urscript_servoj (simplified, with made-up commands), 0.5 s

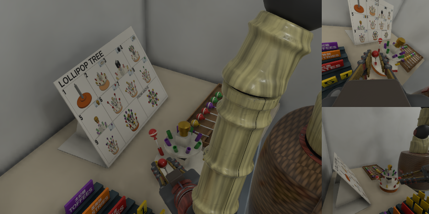R joints -73 7 78 84 -70 70 145, 357 223 133, 77 -50 -40, -36 -86 37, 25. Torso joints 332. Base. Camera -51 712 788, 53 -61 -59, -76 -65 0
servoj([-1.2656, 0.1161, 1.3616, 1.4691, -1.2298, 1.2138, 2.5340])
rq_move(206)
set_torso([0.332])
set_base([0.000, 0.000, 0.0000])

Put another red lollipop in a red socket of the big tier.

servoj([-1.2572, 0.1548, 1.3887, 1.4397, -1.2508, 1.2007, 2.5704])
rq_move(216)
set_base([0.000, 0.000, 0.0001])
